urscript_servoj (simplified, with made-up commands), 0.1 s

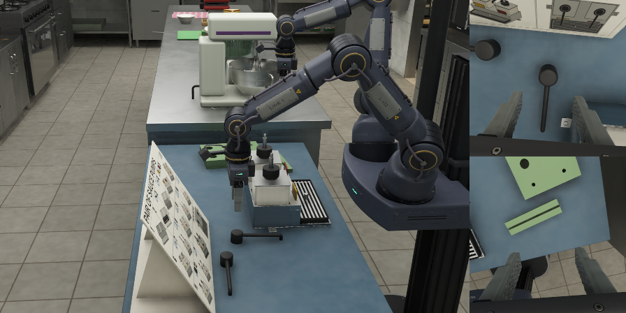R joints 4 -2 -8 108 -21 71 4, 341 -347 270, 0 0 -100, -17 -98 0, 61. L joints -13 44 -16 81 -11 56 8, 549 202 128, 0 0 -100, 1 -100 0, 57. Torso joints 528. Base. Camera 668 1473 820, -8 -91 -40, -100 8 1
right: servoj([0.0710, -0.0419, -0.1454, 1.8904, -0.3686, 1.2349, 0.0696])
right: rq_move(114)
left: servoj([-0.2262, 0.7728, -0.2808, 1.4192, -0.1886, 0.9860, 0.1377])
left: rq_move(124)
set_torso([0.528])
set_base([0.000, 0.000, 0.0000])

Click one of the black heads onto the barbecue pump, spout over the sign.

left: servoj([-0.1992, 0.8343, -0.2781, 1.4418, -0.1877, 0.8942, 0.1371])
set_base([0.000, 0.000, 0.0002])
